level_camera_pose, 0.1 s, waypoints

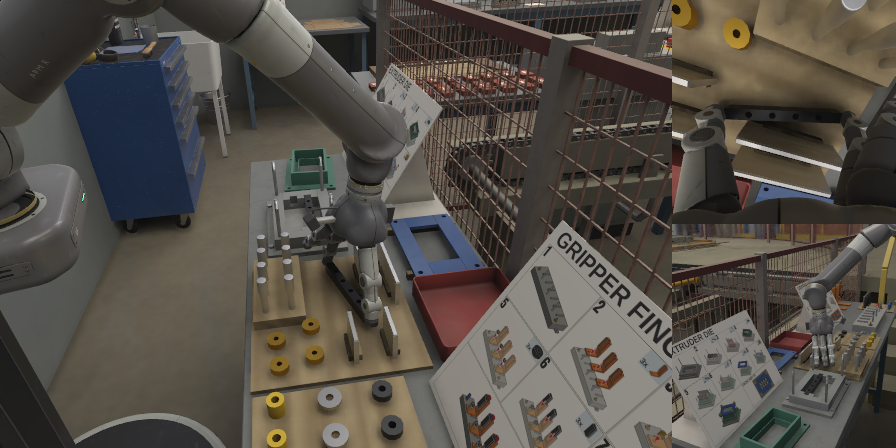R 0 532 658, -17 98 -7, -42 -1 91, 152, tips 0 -93 176, 30 125 157, 0 90 178, -30 125 157. Base. Camera 1427, -2 53 85, 100 4 0
R500633415483598493458499591152t500500500i500500500m500500500r500500500 B500500500

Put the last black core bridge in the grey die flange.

R500633415483598494458499591141t500525508i500490508m500460508r500491508
